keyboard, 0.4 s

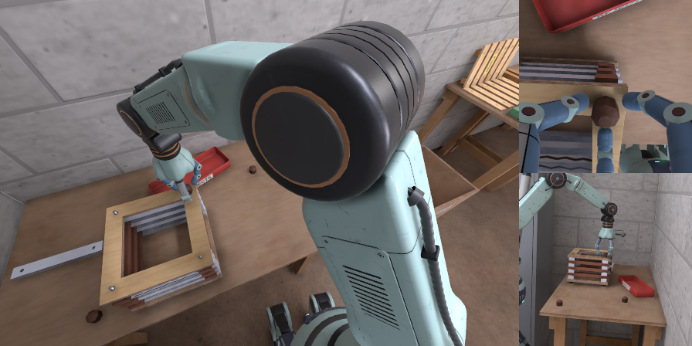R -205 491 322, -1 100 1, 99 1 -12, 41, tips 0 -28 146, 25 14 146, -25 14 146. Base. Head -13 53. Camera 681, 0 80 61, 100 0 0

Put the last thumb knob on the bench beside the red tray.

> f1 x8 thumb 0 9 0 index -5 -2 0 middle 8 -4 0
